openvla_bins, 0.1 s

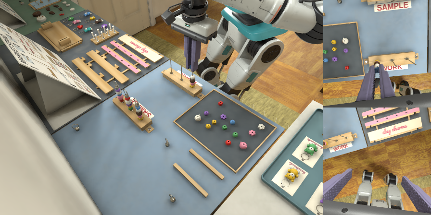R 60 -441 757, 8 64 77, -30 -72 63, 128. L 99 -137 684, 8 63 77, -70 -52 50, 11. Base. Camera 565, -8 -64 -77

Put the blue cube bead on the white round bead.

128 128 128 128 128 128 255 130 129 132 128 129 127 16 128 128 128
